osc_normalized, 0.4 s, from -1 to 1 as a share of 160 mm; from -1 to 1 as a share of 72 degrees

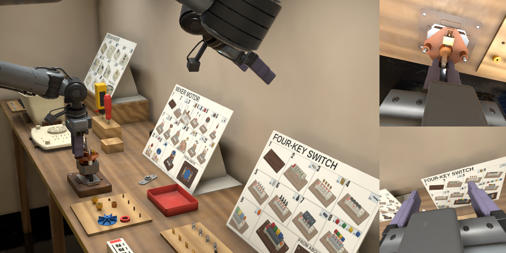R 471 -281 477, 74 -16 -65, -28 -95 -9, 94. L 340 355 130, 1 7 -100, -23 -97 -7, 16. Base. Camera -417 -1061 720, 63 72 -31, 75 -66 0

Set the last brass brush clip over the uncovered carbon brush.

[0.000, 0.000, 0.000, 0.000, 0.000, 0.000, -1.00, -0.001, 0.001, -0.010, -0.037, 0.015, 0.000, 0.85, 0.000, 0.000, 0.000]
